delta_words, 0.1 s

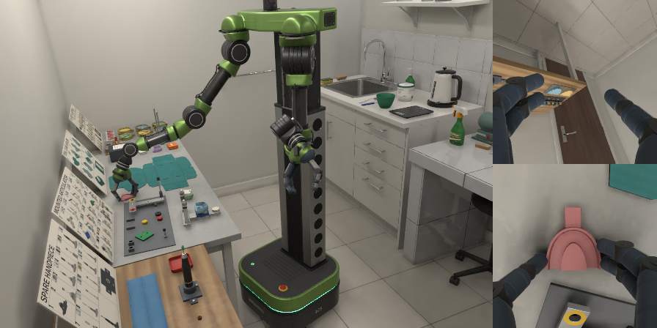R -664 888 1753, 1 100 1, 76 -1 65, 56, tips 0 -39 145, 12 32 147, -12 36 146. L 139 612 1176, -7 79 -61, 82 -31 -49, 67, tips 0 42 145, 12 -42 147, -12 -41 147. Base. Camera 1705, -3 40 92, 100 8 0

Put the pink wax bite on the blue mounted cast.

R right 4 up 27 away 3 ccw 8 close 15t500507500i500495500m500495500 L right 0 tipaway 0 open 1t500500500i500500500m500500500 B500500500
